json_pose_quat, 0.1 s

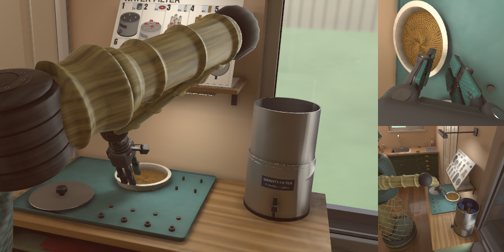R 774 10 76, 50 5 -87, -86 -7 -50, 32. Base. Camera -293 -593 631, 89 33 -30, 36 -93 3
{"arm": {"position": [0.774, 0.010, 0.076], "rotation": [0.194, -0.713, 0.652, -0.170], "gripper": 0.032}, "base": [0.000, 0.000, 0.000]}

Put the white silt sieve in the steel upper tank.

{"arm": {"position": [0.779, 0.011, 0.066], "rotation": [0.194, -0.713, 0.651, -0.174], "gripper": 0.025}}
